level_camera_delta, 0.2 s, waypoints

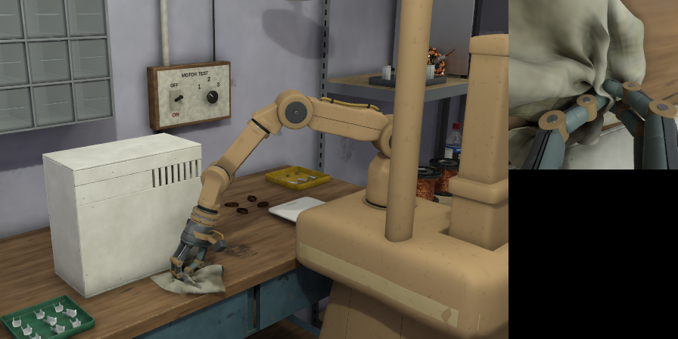R -149 568 1105, -32 93 -17, -69 -35 -63, 0, tips 0 6 119, 10 15 120, -10 12 123. Camera 578, 0 28 96, 100 0 0

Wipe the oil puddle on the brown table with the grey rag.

R482502482500500500500t500520483i500489496m500472486
